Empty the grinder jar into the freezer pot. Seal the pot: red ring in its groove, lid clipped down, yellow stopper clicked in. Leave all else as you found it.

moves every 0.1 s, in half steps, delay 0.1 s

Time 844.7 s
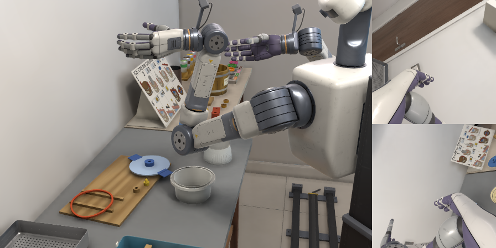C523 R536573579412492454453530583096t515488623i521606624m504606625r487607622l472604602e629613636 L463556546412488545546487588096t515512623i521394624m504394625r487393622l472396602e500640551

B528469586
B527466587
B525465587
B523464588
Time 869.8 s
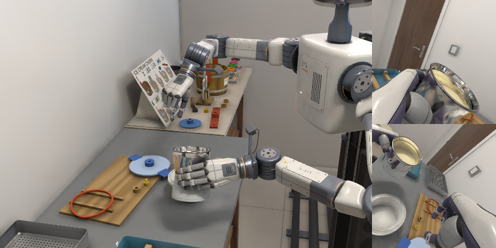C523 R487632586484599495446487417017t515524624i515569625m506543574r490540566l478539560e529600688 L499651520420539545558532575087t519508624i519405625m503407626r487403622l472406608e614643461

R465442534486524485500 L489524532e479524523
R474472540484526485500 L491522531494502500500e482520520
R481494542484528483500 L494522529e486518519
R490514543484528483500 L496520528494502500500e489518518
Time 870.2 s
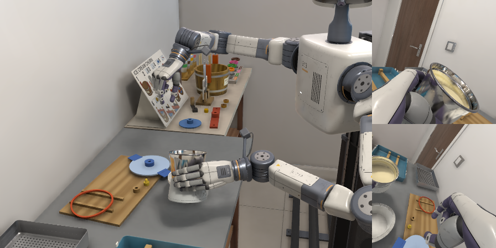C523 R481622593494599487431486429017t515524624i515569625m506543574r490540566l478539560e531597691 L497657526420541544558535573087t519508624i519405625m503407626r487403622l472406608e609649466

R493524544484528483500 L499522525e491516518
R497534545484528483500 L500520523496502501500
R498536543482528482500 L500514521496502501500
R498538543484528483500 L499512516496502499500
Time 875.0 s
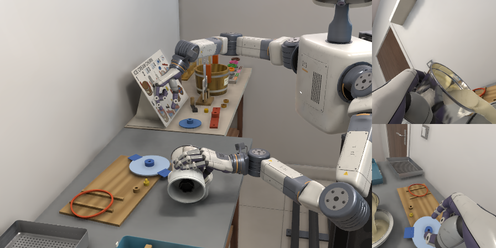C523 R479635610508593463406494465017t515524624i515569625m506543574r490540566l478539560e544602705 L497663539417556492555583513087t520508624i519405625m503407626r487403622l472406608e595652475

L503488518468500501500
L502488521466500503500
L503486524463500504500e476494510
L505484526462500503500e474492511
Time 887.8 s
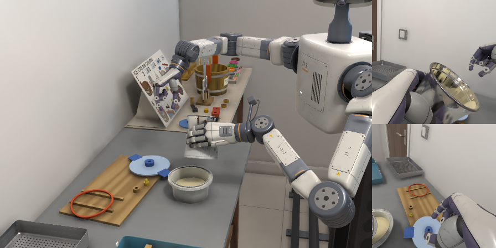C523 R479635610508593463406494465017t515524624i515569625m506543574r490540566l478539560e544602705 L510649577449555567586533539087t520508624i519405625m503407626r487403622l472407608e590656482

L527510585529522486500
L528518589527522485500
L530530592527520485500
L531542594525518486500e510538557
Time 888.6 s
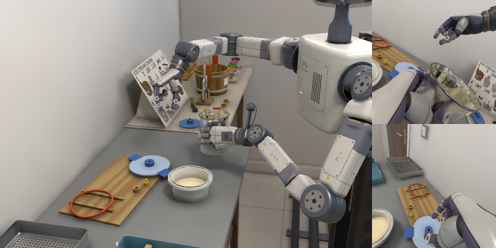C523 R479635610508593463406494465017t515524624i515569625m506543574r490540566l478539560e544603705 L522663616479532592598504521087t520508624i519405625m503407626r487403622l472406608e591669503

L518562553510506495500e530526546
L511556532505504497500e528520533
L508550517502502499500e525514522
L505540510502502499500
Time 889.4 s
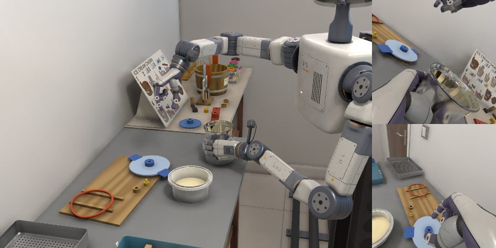C523 R480635610508593463406494465017t515524624i515569625m506543574r490540566l478539560e544602705 L526679627485525596599500515087t520508624i520405625m504407626r487403622l472406608e601677515

hold
L497506497
hold
hold
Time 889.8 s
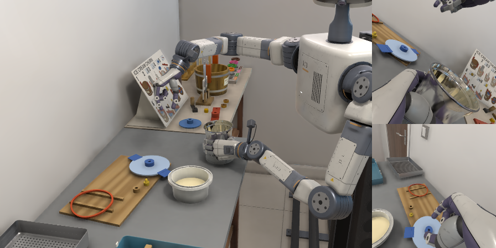C523 R479635610508593463406494465017t515524624i515569625m506543574r490540566l478539560e544602705 L526679627485525596599500515087t520508624i520405625m504407626r487403622l473406608e601677515

hold
hold
hold
hold
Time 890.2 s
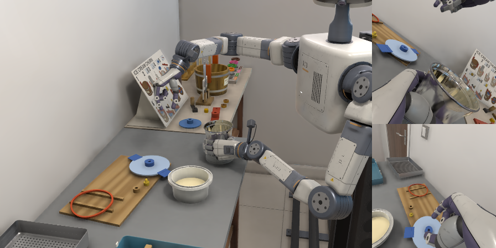C523 R479635610508593463406494465017t515524624i515569625m506543574r490540566l478539560e544602705 L526679627485525596599500515087t520508624i520405625m504407626r487403622l473406608e601677515

hold
hold
hold
hold
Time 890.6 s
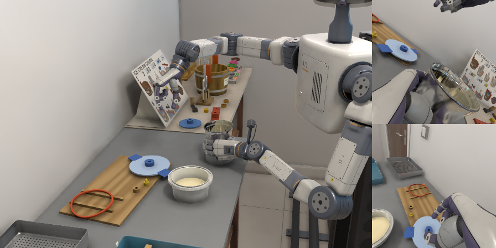C523 R479635610508593463406494465017t515524624i515569625m506543574r490540566l478539560e544602705 L526679627485525596599500515087t520508624i520405625m504407626r487403622l473406608e601677515

hold
hold
hold
hold
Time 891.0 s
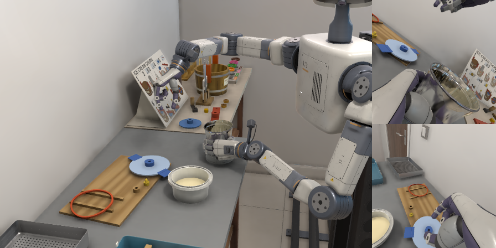C523 R479635610508593463406494465017t515524624i515569625m506543574r490540566l478539560e544602705 L526679627485525596599500515087t520508624i520405625m504407626r487403622l473406608e601677515

hold
hold
R494506492500502500500t500504500i500496500 Lt498471503i501516501m500510499r500503500l500502501
R489512482 Lt500497500i500502500m500501500r500501500l500501500
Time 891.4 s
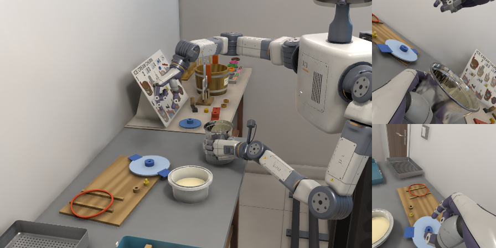C523 R479635610508593463406494465017t515524624i515569625m506543574r490540566l478539560e544602705 L526679627485525596599500515087t520508624i520405625m504407626r487403622l473406608e601677515

R482520468500504500500t500504500i500496500 L495504496t500502499i500498500m500498500r500498500l500498499
R476524460500508500500t500504500i500496500 L497502497t500503498i500496500m500496500r500496500l500496498
R474530453500508500500t500501500i500498500 Lt498506497i500488499m500485499r500487498l499490495
R473532450499508502500t500503499i500496499r500500499l501500499 L499498496t496518490i500478492m500480495r500485495l497477485
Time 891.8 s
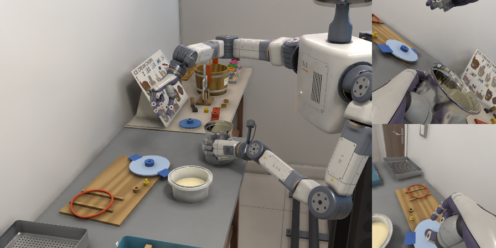C523 R475639603506593463405494469009t515530624i515564625m506543574r490540566l478539560e539604701 L526679627485526595599500516096t520513622i520401625m504404626r487400622l473405607e600677515

R472532446499508502500t500502500i500498500r499500500l501500500 L502492478t500522484i501484492m500482493r500487495l499480487
R472530446499510502500t500503499i500496499 L505486454t495513489i501491494r500491495l500489492
R472530446501510502500t501507498i501493498m500500497r500501498l500501498 L507476425t497499500i501498497
R472530446501510502500t500500501i500499500m501500500r501500500l500501500 L506464406498502501500t498491507i501500499e494464400
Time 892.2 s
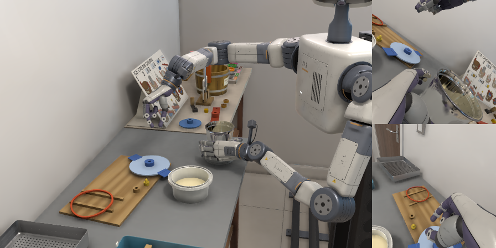C523 R470646592503592462403493475004t515533623i516561625m506543574r490540566l479539559e532608691 L527678621485526595599499516096t516534608i521382617m504383619r487383616l472385594e601676511

R472532446499508502500t500503500i500497500m500500499r500500499l500500499 L494448405492506506500t501492507i500501501e468440389
R472532446499508502500t499495501i499505501m500500502r500500501l500500501 L481436415486510511500t502496503i500501501e446420393
R469532447499510502500t499497501i499503501 L472428423482512513500t502498502e435402400
R471532448499510502500 L470430423477512514500t499499501
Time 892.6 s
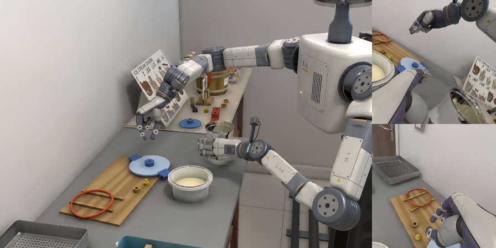C523 R464652581500593462402492481004t515533624i516560625m506543574r490540565l478539559e525612681 L525666602487532594599506511096t517525616i521383618m504383619r487382615l472385595e596665490

R471532448499508502500 L486448413474506511500
R469530447499508502500 L504470401471500508500
R469530449499508502500 L520488395472496504500e531412415
R466530451499508502500 L522496394472494504500
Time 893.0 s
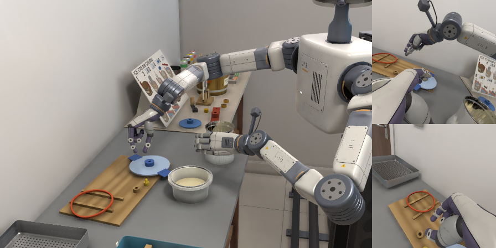C523 R457659570497592462401491487007t515531625i515562626m506543574r490540566l478539559e520616668 L523658583487548587599514507096t515524617i521383618m504383619r487382615l472385595e590644471

R463532454500506500500 L524500395470494504500
R461532455500506500500 L524502397470494502500
R458530457499506502500 L522502396470492504500
R458530457 L517502397470492504500e563428456
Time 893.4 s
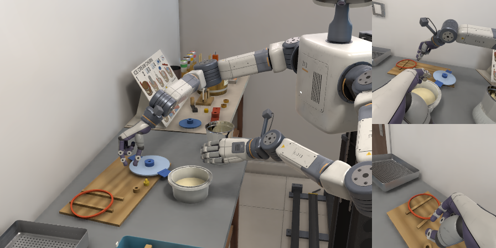C523 R449666560496592462401492491007t515531625i515562626m506543574r490540566l478539559e518619655 L528658560482565574598518508096t515524617i521383618m504383619r487382615l472385595e601628457

R458530459499504502500 L504500401465492505500
R457530461499506502500 L489500407463492504500
R457534462 L476500416462490503500
R463538469501504502500 L467502426463490504500
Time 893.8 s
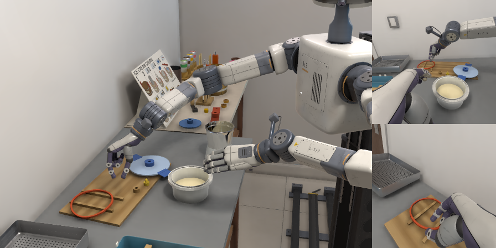C523 R440672551494592462401491494007t515531625i515562626m506543574r490540566l478539559e517622640 L528659539475580555597523509096t515524617i521383618m504383619r487382615l472385595e612615449

R477546479 L460500430462490503500
R490548491 L458502436463490504500
R496540499 L461500447467492505500
R498526499 L470500460474494503500
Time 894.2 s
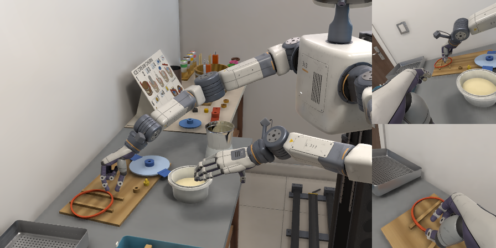C523 R436681547493592463401490495007t515531625i515562626m506543574r490540566l478539559e518625629 L520660524470591530595528509096t515524617i521383618m504383619r487382615l472385595e612610449

R500512500500500500500 L484500477485496502500
hold
hold
R500500500
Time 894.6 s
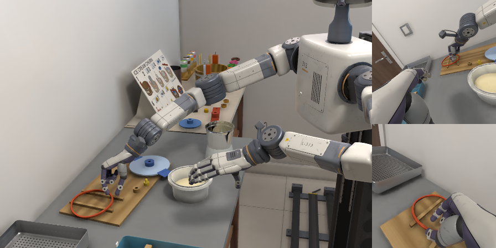C523 R436683547493592462401490495007t515531625i515562626m506543574r490540566l478539559e519626628 L517660519469593521595530509096t515524617i521383618m504383619r487382615l472385595e610610449

hold
hold
hold
L498502499
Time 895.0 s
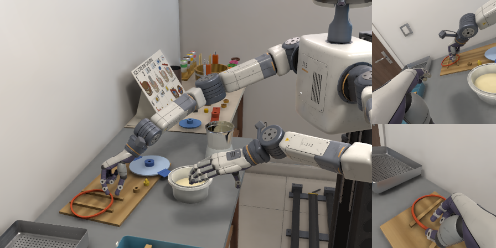C523 R436683547492592462401490495007t515531625i515562626m506543574r490540566l478539559e519626627 L517660519468593521595530509096t515524617i521383618m504383619r487382615l472385595e610610449

hold
hold
hold
R498512499
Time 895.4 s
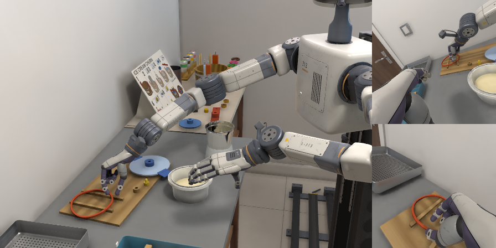C523 R436683547493592462401490495007t515531625i515562626m506543574r490540566l478539559e519626627 L517660519468593521595530509096t515524617i521383618m504383619r487382615l472385595e610610449

R499524498
R499530496
R499528498
R498524499
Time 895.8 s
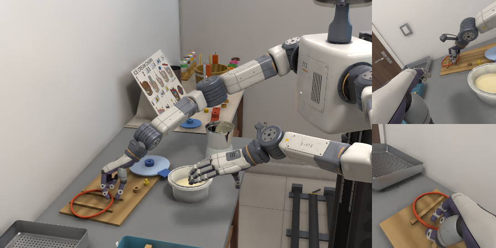C523 R436688547493592462401490495007t515531625i515562626m506543574r490540566l478539559e520628625 L517660519468593521595530509096t515524617i521383618m504383619r487382615l472385595e610610449

R500520500
hold
hold
hold
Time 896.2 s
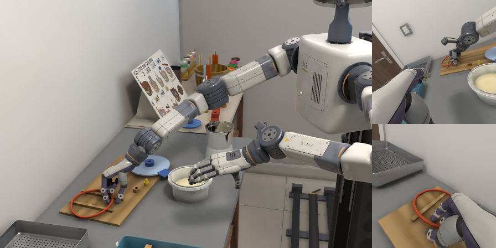C523 R436691547493592462401490495007t515531625i515562626m506543574r490540566l478539559e521629623 L517660519468593521595530509096t515524617i521383618m504383619r487382615l472385595e610610449

Rt500507500i500495500
hold
Rt500507500i501494500
Rt500506500i501494500
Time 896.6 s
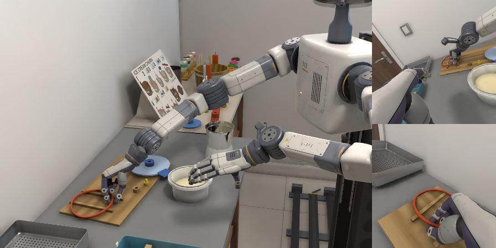C523 R436691547493592462401490495000t515536625i516558626m506543574r490540566l478539559e521629623 L517660519468593521595530509096t515524617i521383618m504383619r487382615l472385595e610610449

Rt500506500i501494500
R498494499t500508500i501493499
R498486499t500508499i501492498
R496474499498500499500t501507497
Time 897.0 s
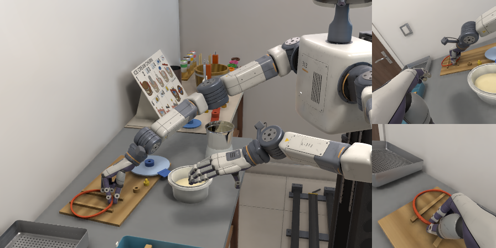C523 R435691547492592462401490495000t515539626i516555626m506543574r490540566l478539559e521629623 L517660519468593521595530509096t515524617i521383618m504383619r487382615l472385595e610610449

R492462500t501513496i502487496m500500498r500500498l501500499
R486444498t501516495i502485495m500500497r500500497l501500497
R482428499m500500497r500500497
R479416500m500500497r500500497l501500497
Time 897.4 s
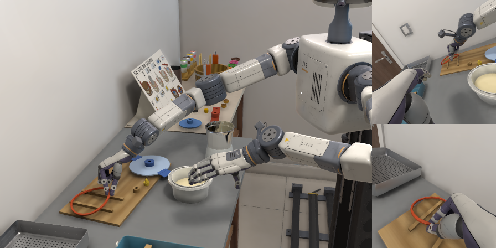C523 R433681547493592462401490496000t515539626i516553626m506544572r490540563l479540557e519625624 L517660519468593521595530509096t515524617i521383618m504383619r487382615l472385595e610610449

R479406500500498500500m500500497r500500497
R489404503500496500500m500500497r500500497l500500498
R502404507500492500500m500500497r500500497l500500498
R524414511500490500500m500500497l500500498
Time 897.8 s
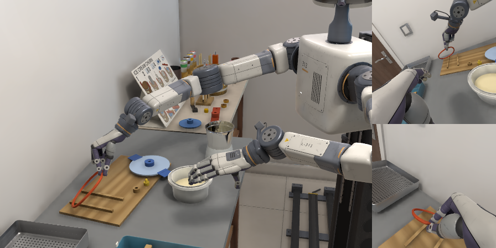C523 R430662547493592462401490494000t515539626i516553626m506544568r490540560l479540554e517616626 L517660519468593521595530509096t515524617i521383618m504383619r487382615l472385595e610610449

R546424515500486500500m500500497r500501497l500501498
R568434518500484500500m500500497l500501498
R584446520501482498500
R596458522501480498500m500501498r499501499l500501499e505498583
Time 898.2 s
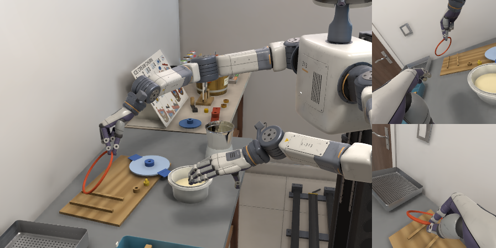C523 R441647550497592461402490484000t514539626i516553626m506544564r490541557l479541552e514610639 L517660519468593521595530509096t515524617i521383618m504383619r487382615l472385595e610610449

R600466523501480498500e510500580
R600474523501480498500m500501499r500502499
R600480523501480498500
R600488521499482498500
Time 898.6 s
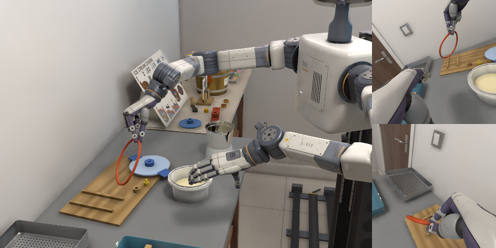C523 R462640555502592462405490471000t514540626i516553626m506545563r490542556l478542551e516609656 L517660519468593521595530509096t515524617i521383618m504383619r487382615l472385595e610610449

R596496520499484498500
R594502521500484500500r499500500
R588506519500484500500
R584510518501484498500
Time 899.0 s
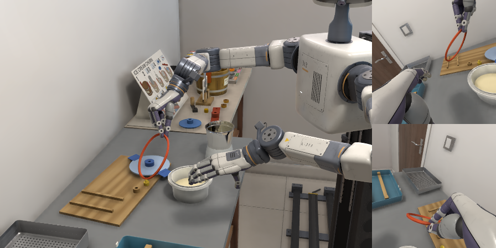C523 R482639560506592462409489460000t514540626i516553626m506545563r490543556l478541551e519609668 L517660519468593521595530509096t515524617i521383618m504383619r487382615l472385595e610610449

R573510515501486498500
R561508513501490498500
R545506509501492498500
R529504506
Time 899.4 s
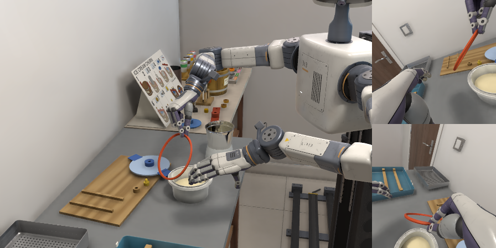C523 R496640563510592463413490452000t513540626i516553626m506545563r490543556l478541551e522610675 L517660519468593521595530509096t515524617i521383618m504383619r487382615l472385595e610610449

R518504503500496500500
hold
hold
hold
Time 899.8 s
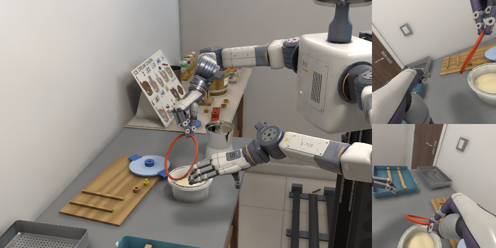C523 R499641564511592463414490450000t513540626i516553626m506545563r490543556l478541551e523611676 L517660519468593521595530509096t515524617i521383618m504383619r487382615l472385595e610610449

hold
hold
hold
hold
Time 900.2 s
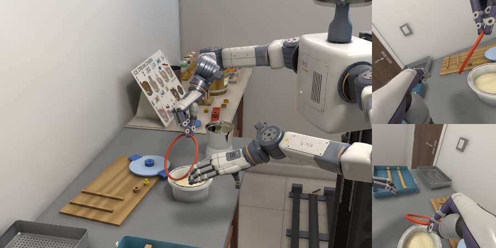C523 R499641564511592463414490450000t513540626i516553626m506545563r490543556l478541551e523611676 L517660519468593521595530509096t515524617i521383618m504383619r487382615l472385595e610610449

hold
hold
hold
hold
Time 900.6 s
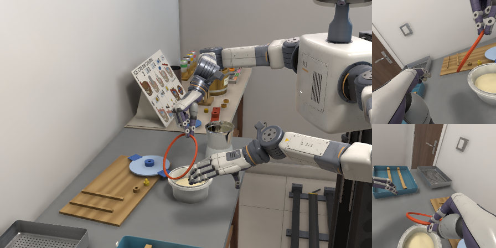C523 R499641564511592463414490450000t513540626i516553626m506545563r490543556l478541551e523611676 L517660519468593521595530509096t515524617i521383618m504383619r487382615l472385595e610610449

hold
hold
hold
hold
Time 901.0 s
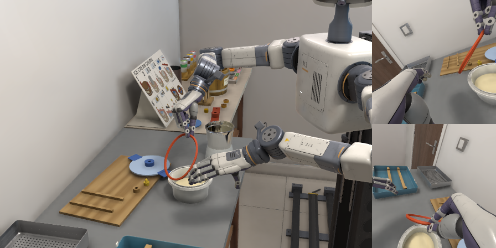C523 R499641564511592463414490450000t513540626i516553626m506545563r490543556l478541551e523611676 L517660519468593521595530509096t515524617i521383618m504383619r487382615l472385595e610610449

hold
hold
hold
hold
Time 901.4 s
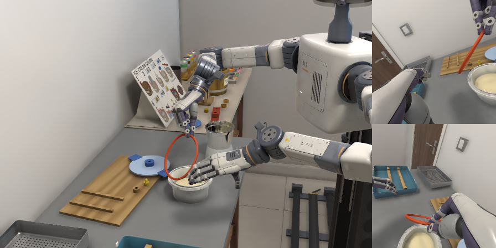C523 R499641564511592463414490450000t513540626i516553626m506545563r490543556l478541551e523611676 L517660519468593521595530509096t515524617i521383618m504383619r487382615l472385595e610610449

hold
hold
hold
R502500501
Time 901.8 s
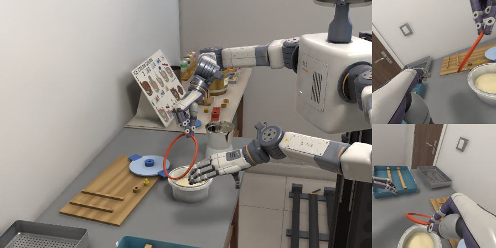C523 R499641564511592463414490450000t513540626i516553626m506545563r490543556l478541551e523611676 L517660519468593521595530509096t515524617i521383618m504383619r487382615l472385595e610610449

R503504503
R505510506
R506518508
R509524511
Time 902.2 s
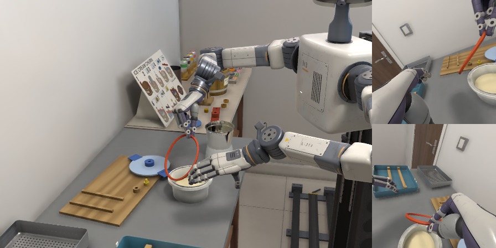C523 R500642564511592463414490450000t513540626i516553626m506545563r490543556l478541551e523611677 L517660519468593521595530509096t515524617i521383618m504383619r487382615l472385595e610610449

R512534516
R516542517
R517548520
R519556522
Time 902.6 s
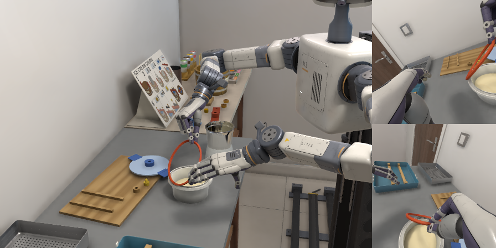C523 R503650568511592463414490450000t513540626i516553626m506545563r490543556l478541551e526614680 L517660519468593521595530509096t515524617i521383618m504383619r487382615l472385595e610610449

R519558522
R521562523
R521562521
R517560520
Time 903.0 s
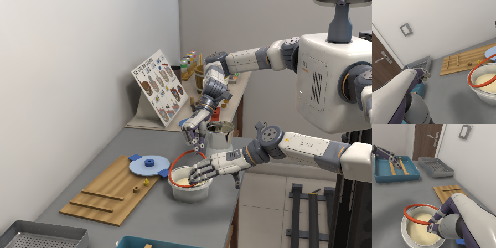C523 R507662572511592463414490450000t513540626i516553626m506545563r490543556l478541551e530620685 L517660519468593521595530509096t515524617i521383618m504383619r487382615l472385595e610610449

R514554517
R511550514
R507540510
R505530506
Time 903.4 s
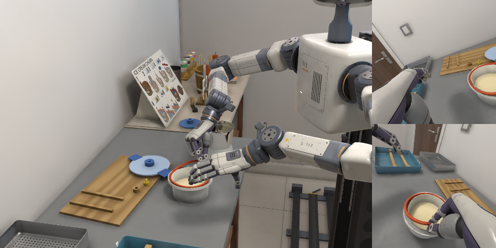C523 R509673575511592463414490450000t513540626i516553626m506545563r490543556l478541551e534625688 L517660519468593521595530509096t515524617i521383618m504383619r487382615l472385595e610610449

R503520503
R502512501
hold
hold
